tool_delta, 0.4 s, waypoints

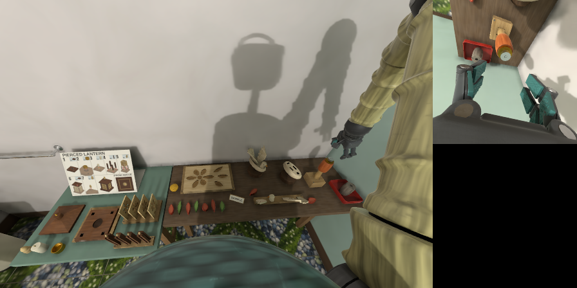R 681 563 551, 38 89 26, -12 -23 97, 80. Camera 918, 0 69 73, 100 0 0

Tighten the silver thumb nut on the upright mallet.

R499499501
